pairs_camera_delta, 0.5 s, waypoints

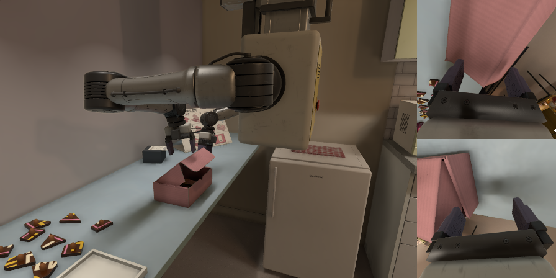R -19 73 1225, -12 99 -4, 27 7 96, 94. L -105 44 988, 16 96 24, 97 -12 -20, 82. Base. Camera 1347, 0 -97 -24

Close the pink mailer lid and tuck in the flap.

R: position x=+0 y=+0 z=+0 | L: position x=+36 y=+9 z=+33 rotation rx=-1.0 ry=+12.7 rz=+4.7
